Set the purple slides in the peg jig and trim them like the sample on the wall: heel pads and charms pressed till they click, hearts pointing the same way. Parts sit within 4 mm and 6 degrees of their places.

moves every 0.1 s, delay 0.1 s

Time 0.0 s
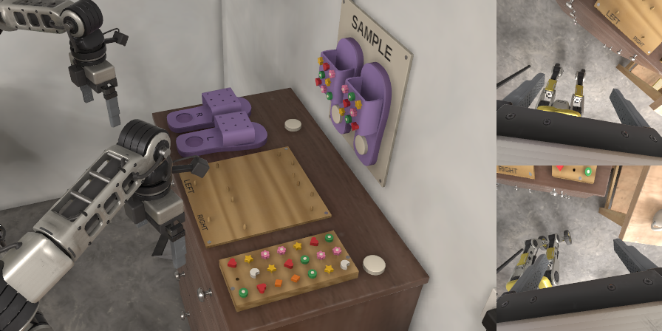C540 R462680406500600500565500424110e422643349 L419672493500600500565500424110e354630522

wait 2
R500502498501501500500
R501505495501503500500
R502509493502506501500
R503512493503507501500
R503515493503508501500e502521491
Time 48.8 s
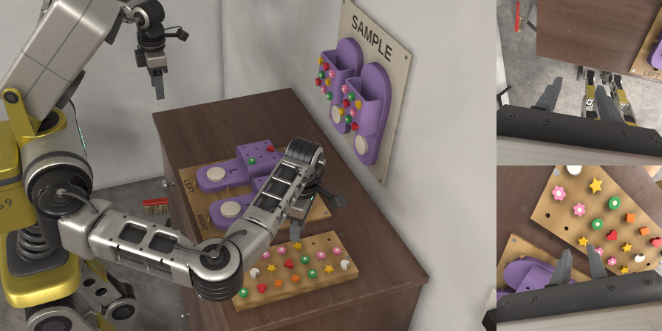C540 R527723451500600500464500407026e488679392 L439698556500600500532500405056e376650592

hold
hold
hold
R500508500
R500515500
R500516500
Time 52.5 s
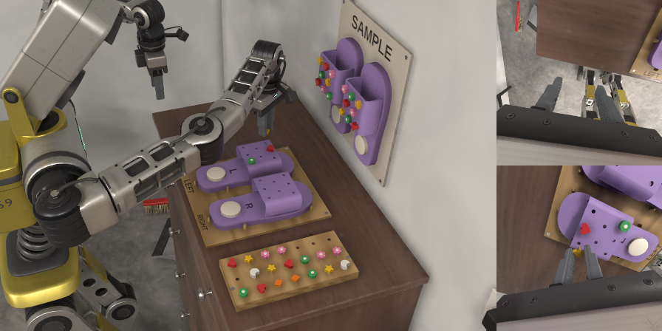C540 R510710528500600500444500417018e477668465 L439698556500600500532500405056e376650592

R500501500
R500507500
R500513500
R500514500
R500512500
R500511500
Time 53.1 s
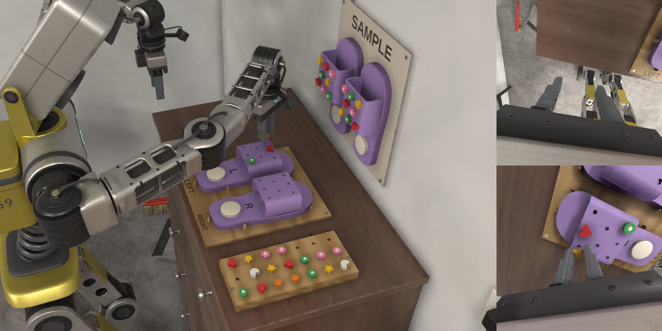C540 R510715528500600500444500417018e478671464 L439698556500600500532500405056e376650592

R500510500e502502498
R500510500
R500510500
R500510500500501501500
hold
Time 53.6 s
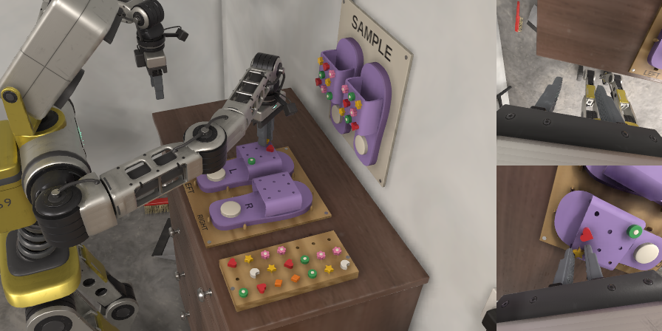C540 R510718528501600500443501418018e478672463 L438698556500600500532500405056e376650592

hold
R500505501
R500501501500500501510
R500500501500500500504
hold
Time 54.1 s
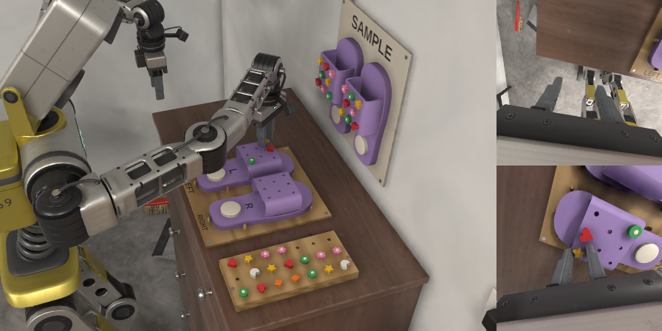C540 R510719528500600500443500418028e478672463 L439699556500600500533500405056e376650592

hold
R500497499
R500488498
R500480494500500500505
R498484481500499500500
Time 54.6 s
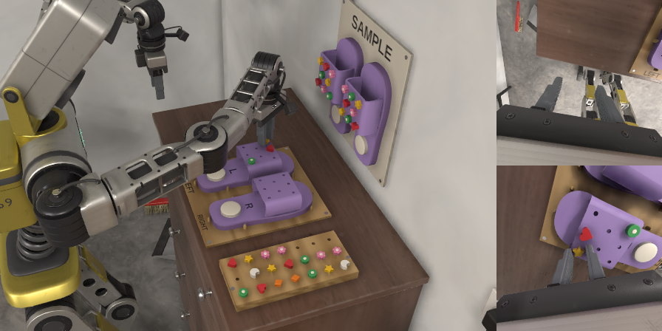C540 R510716527500600500443500418022e479671463 L439698556500600500533500405056e376650592

R496493468500498501500
R495499458500498501500e524505449
R494503451500498501500
R493504447499498501500
R493505446499497501500
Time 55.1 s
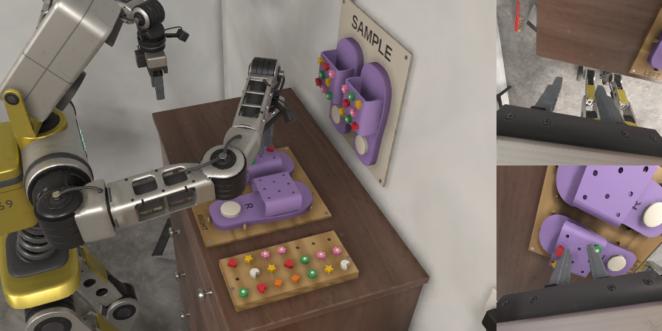C540 R508712509500600501446501416027e490672440 L439699556500600500532500405056e376651592

R493505445500497501500e506503443
R493505445500498501500e501497443
R493505446499498501500e496497446
R492507446499497501500
R493508446500497501500
